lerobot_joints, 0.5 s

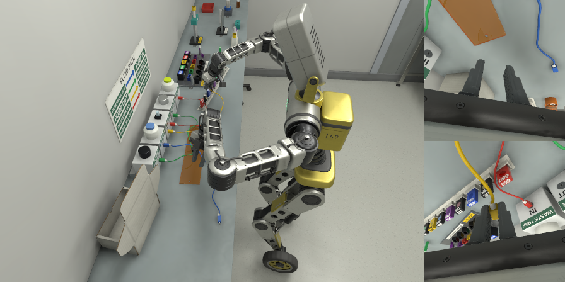R joints 96 53 -95 105 69 -87 84, 513 -281 143, 36 -22 -91, 53 85 0, 13. L joints 96 41 -97 115 75 -103 134, 430 209 126, 21 37 -90, -88 48 -1, 32. Torso joints 410. Base. Camera 168 928 1047, 18 -66 -72, -97 -24 -3
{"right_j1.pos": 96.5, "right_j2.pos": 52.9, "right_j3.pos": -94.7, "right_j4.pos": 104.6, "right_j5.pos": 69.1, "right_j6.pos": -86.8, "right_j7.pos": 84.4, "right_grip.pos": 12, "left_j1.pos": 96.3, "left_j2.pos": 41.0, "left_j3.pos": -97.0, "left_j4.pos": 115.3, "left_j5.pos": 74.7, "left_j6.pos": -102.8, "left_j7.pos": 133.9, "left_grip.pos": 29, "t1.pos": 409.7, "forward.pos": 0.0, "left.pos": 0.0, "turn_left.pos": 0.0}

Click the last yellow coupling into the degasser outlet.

{"right_j1.pos": 95.0, "right_j2.pos": 45.7, "right_j3.pos": -93.2, "right_j4.pos": 92.0, "right_j5.pos": 72.2, "right_j6.pos": -77.0, "right_j7.pos": 59.5, "right_grip.pos": 0, "left_j1.pos": 98.0, "left_j2.pos": 56.0, "left_j3.pos": -100.3, "left_j4.pos": 127.3, "left_j5.pos": 79.2, "left_j6.pos": -106.8, "left_j7.pos": 151.4, "left_grip.pos": 29, "t1.pos": 410.4, "forward.pos": -0.1, "left.pos": 0.0, "turn_left.pos": 0.0}
